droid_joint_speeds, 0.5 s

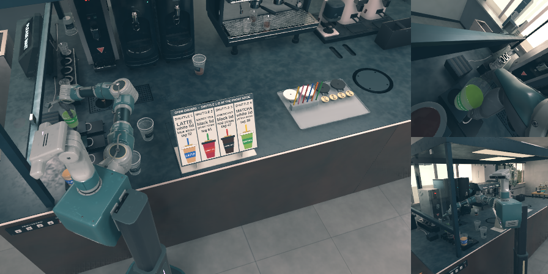R joints 103 67 -119 78 66 -46 54, 624 -486 192, 3 -2 -100, 88 -47 3, 73, tips 15 3 126, 23 94 127, 6 89 126, -10 43 56, -22 42 51. Torso joints 847. Base. Camera -509 382 1438, 24 -60 -77, -93 -37 0

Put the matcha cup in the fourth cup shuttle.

[-0.19, -0.20, -0.08, -0.23, 0.02, 0.22, 0.11, 0.39, -0.003, 0.000, 0.000, 0.000, 0.000, 0.000, 0.002, 0.000, 0.000, 0.000, 0.000, 0.000, 0.000, 0.000, 0.000, -0.001, 0.000, 0.000, 0.002]
